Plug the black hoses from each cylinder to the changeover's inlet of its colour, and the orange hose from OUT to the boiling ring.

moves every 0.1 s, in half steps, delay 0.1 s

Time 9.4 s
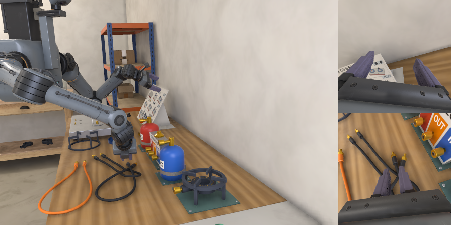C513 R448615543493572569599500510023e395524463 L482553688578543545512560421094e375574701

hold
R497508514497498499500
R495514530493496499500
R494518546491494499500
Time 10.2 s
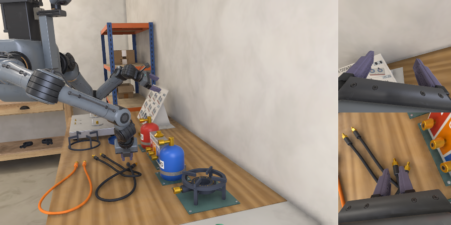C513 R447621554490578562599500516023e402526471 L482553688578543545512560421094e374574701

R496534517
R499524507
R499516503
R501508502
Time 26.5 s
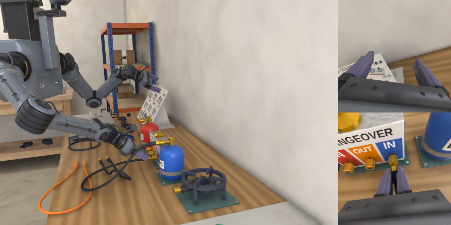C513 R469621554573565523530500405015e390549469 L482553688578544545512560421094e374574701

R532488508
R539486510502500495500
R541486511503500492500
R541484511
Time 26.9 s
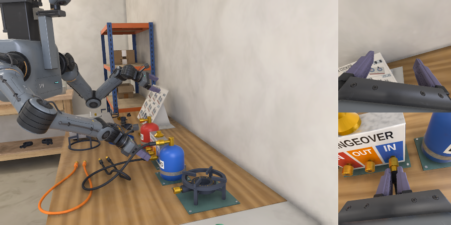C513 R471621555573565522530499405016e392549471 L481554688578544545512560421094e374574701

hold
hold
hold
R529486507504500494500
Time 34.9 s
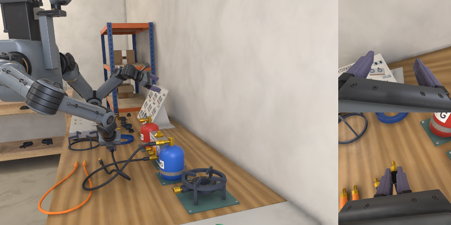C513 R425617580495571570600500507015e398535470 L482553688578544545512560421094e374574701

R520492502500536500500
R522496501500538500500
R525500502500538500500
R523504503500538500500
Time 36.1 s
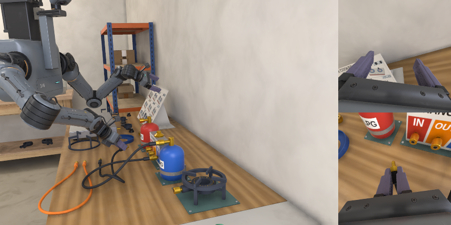C513 R440617581550571549570500429015e394546471 L482553688578544545512560421094e374574701

R520506500500538500500e513522529
R520506500500538500500
R522504500500536500500
R522506500498532501500
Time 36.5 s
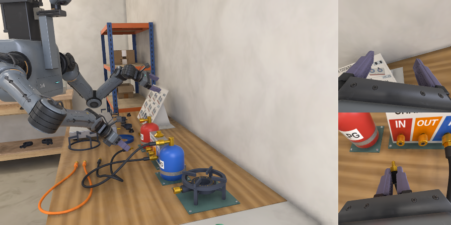C513 R444618581562571533547501412015e396552478 L482553688578544545512560421094e374574701

R522508501498526501500
R527510506500514500500
R530510509
R519506505
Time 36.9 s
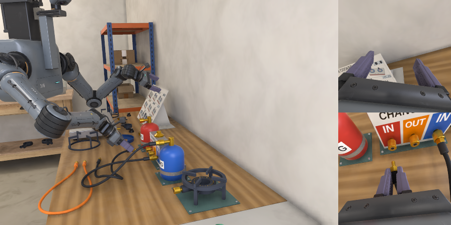C513 R450620581566572521530500405015e397557485 L482553688578543545512560421094e374574701

hold
R498500501500502500500
hold
hold
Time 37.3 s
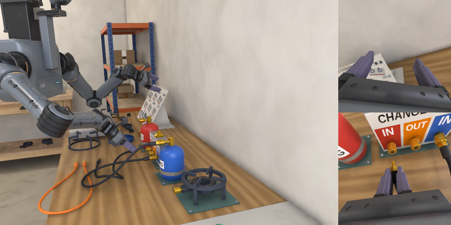C513 R452621582567572521529500404015e398557486 L482553688578544545512560421094e374574701

R512500502
R521500504
R527500508
R527500508
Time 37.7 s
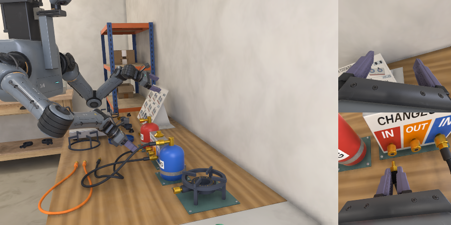C513 R454621582567572520529500404015e399558487 L482553688578544545512560421094e374574701

R525500507
R520500507
R517498504
R514496503
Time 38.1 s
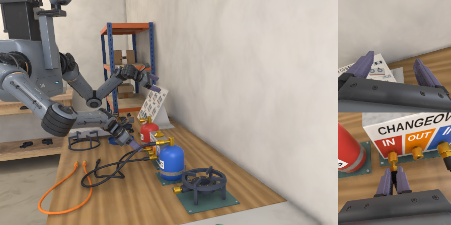C513 R459621584567572520529500404015e400558490 L482553688578544545512560421094e374574701

R512496503499500498500
hold
hold
R519494503
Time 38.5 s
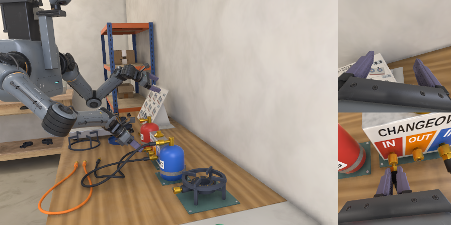C513 R460621584566572520530499404015e400558491 L482553688578544545512560421094e374574701

R528492505502500495500
R534490507
R540488507
R545486509
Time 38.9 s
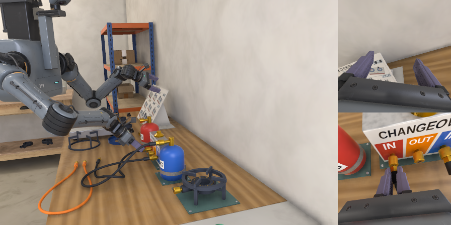C513 R462621584566572521531499405015e401557491 L481554688578544545512560421094e374574701

R543486508503504492500
hold
hold
R530488505
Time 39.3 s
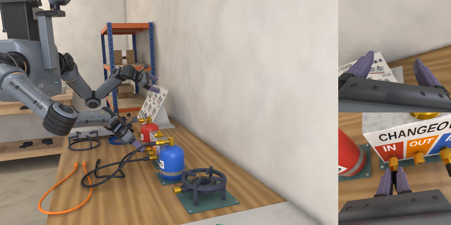C513 R463621585566573520530499405015e402557492 L480554687578544545512560421094e374574701

R518492501502502495500
R506494499
R497496497501500497500
R495496498
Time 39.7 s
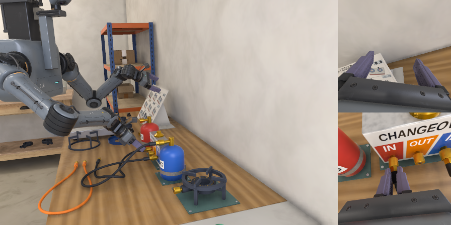C513 R463621585566572520530500404015e401558491 L482553688578544545512560421094e374574701

R495496498499500498515
hold
hold
hold
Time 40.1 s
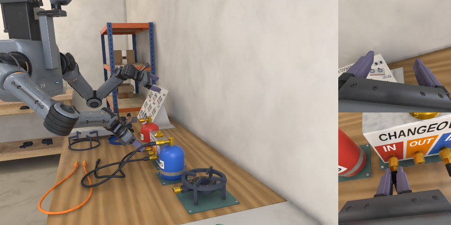C513 R463621585567572520530499405015e401558491 L482553688578543545512560421094e375574701

hold
hold
hold
hold
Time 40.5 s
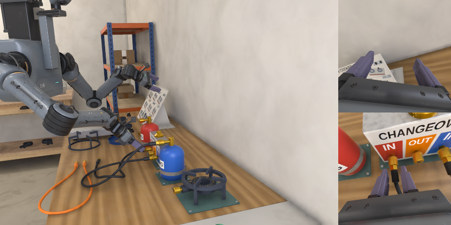C513 R462621584567572520530499404030e401557491 L482553688578544545512560421094e374574701

hold
R490484496
R476468491500498500500
R469468487500486500500
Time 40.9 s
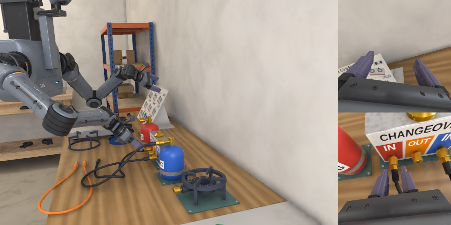C513 R460618584567572520530499405030e401557490 L482553688578543545512560421094e374574701

R468472486500476500500
R466478486500468500500
R466484486501464502500
R462490483501464502500
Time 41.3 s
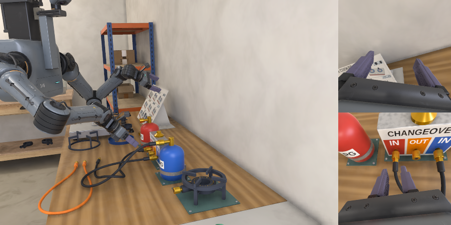C513 R453613581562572533548499412030e398553481 L482553688578544545512560421094e374574701

R462494482500464500500
R462500482500462500500
R463502479502462499500
R463504479502464499500
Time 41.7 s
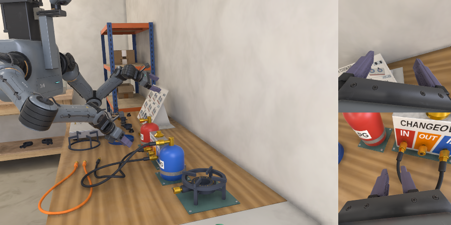C513 R444612577550572549570499429030e393547470 L482553688578544545512560421094e374574701

R463506479501464502500
R461506480501462502500
R462506477500462500500
R460508478500464500500
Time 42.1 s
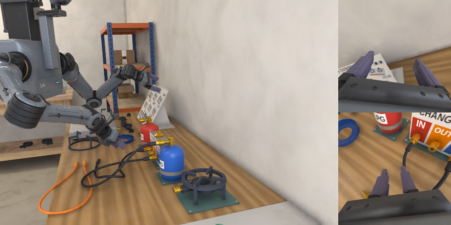C513 R436613572534571561587500451030e386542462 L482553688578543545512560421094e374574701

R460508478500464500500
R462506477500462500500
R463506474500462500500
R461506475501464502500
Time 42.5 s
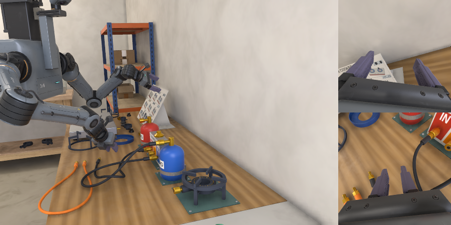C513 R427614567516571568598499478030e383539458 L482553688578544545512560421094e374574701

R459508476501464502500
R461508475500464500500
R463506474500464500500
R466504477500468500500
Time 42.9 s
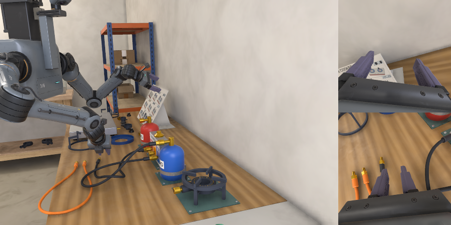C513 R418616561497571570600500505030e382536456 L482553688578544545512560421094e374574701

R470504480498474501500
R476504484498480501500
R485504489500486500500
R491502493
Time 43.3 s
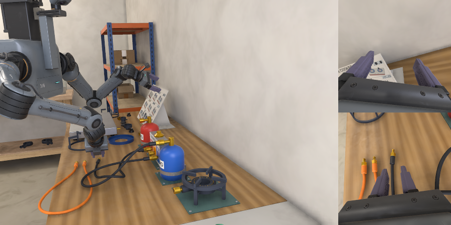C513 R412617557484571568597500523030e383534456 L482553688578544545512560421094e374574701

hold
R500500500
hold
hold
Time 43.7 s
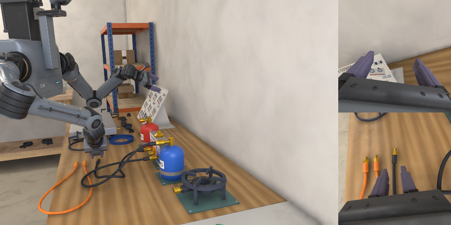C513 R412617557483571568597500525030e382533456 L482553688578544545512560421094e374574701

hold
R496504515500506500500
R492510532500514500500
R488514544500520500500
R489516550500522500500
